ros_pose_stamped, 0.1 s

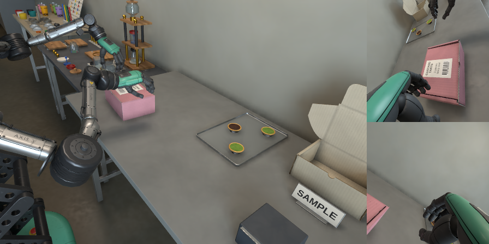R 605 -11 168, 57 1 -82, 82 1 58, 22, tips 15 28 124, 21 65 125, 4 65 125, -12 66 122, -28 68 109. L 585 319 157, -4 6 -100, -62 78 7, 55, tips 15 -12 124, 21 -82 125, 4 -82 125, -12 -82 122, -28 -84 109. Base. Camera 241 -810 594, 48 69 -54, 84 -54 5
right_pose: {position: {x: 0.6048, y: -0.0107, z: 0.1679}, orientation: {x: 0.669, y: 0.679, z: 0.216, w: 0.210}}
right_gripper: {position: 0.0220}
right_thumb: {thumb_x: 0.0147, thumb_y: 0.0283, thumb_z: 0.1244}
right_index: {index_x: 0.0210, index_y: 0.0650, index_z: 0.1252}
right_middle: {middle_x: 0.0040, middle_y: 0.0654, middle_z: 0.1247}
right_ring: {ring_x: -0.0125, ring_y: 0.0662, ring_z: 0.1218}
right_little: {little_x: -0.0279, little_y: 0.0681, little_z: 0.1095}
left_pose: {position: {x: 0.5846, y: 0.3193, z: 0.1568}, orientation: {x: 0.330, y: -0.943, z: -0.036, w: 0.008}}
left_gripper: {position: 0.0546}
left_thumb: {thumb_x: 0.0153, thumb_y: -0.0122, thumb_z: 0.1240}
left_index: {index_x: 0.0213, index_y: -0.0820, index_z: 0.1253}
left_middle: {middle_x: 0.0044, middle_y: -0.0816, middle_z: 0.1252}
left_ring: {ring_x: -0.0124, ring_y: -0.0818, ring_z: 0.1218}
left_little: {little_x: -0.0275, little_y: -0.0838, little_z: 0.1094}
base: {forward: 0.0000, left: 0.0000, turn_left: 0.000}

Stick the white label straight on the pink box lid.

right_pose: {position: {x: 0.6050, y: -0.0107, z: 0.1677}, orientation: {x: 0.669, y: 0.679, z: 0.216, w: 0.210}}
right_thumb: {thumb_x: 0.0144, thumb_y: 0.0286, thumb_z: 0.1244}
right_little: {little_x: -0.0278, little_y: 0.0683, little_z: 0.1095}
left_pose: {position: {x: 0.5982, y: 0.3719, z: 0.1683}, orientation: {x: 0.363, y: -0.932, z: -0.014, w: 0.002}}
left_gripper: {position: 0.0549}
left_thumb: {thumb_x: 0.0154, thumb_y: -0.0121, thumb_z: 0.1240}
left_index: {index_x: 0.0212, index_y: -0.0816, index_z: 0.1254}
left_middle: {middle_x: 0.0044, middle_y: -0.0818, middle_z: 0.1252}
left_ring: {ring_x: -0.0124, ring_y: -0.0820, ring_z: 0.1218}
left_little: {little_x: -0.0275, little_y: -0.0840, little_z: 0.1094}
base: {forward: 0.0000, left: -0.0001, turn_left: 0.000}
